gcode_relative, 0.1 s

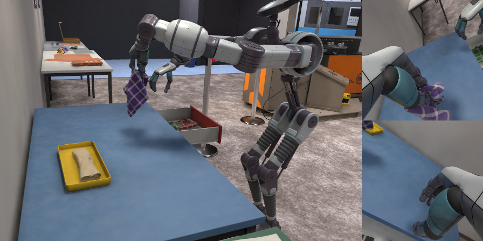R 719 -215 998, 15 0 -99, 99 0 15, 50, tips 21 23 153, 30 93 154, 6 94 154. L 922 81 1155, -1 -1 -100, -26 96 -1, 0, tips 20 -43 154, 30 -63 155, 6 -64 154. Base. Camera 1293 1516 1433, -36 -87 -33, -93 37 4

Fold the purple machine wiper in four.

T1 G91 G1 X0.0 Y0.0 Z0.0 A0.0 B0.0 C0.0 S49.9
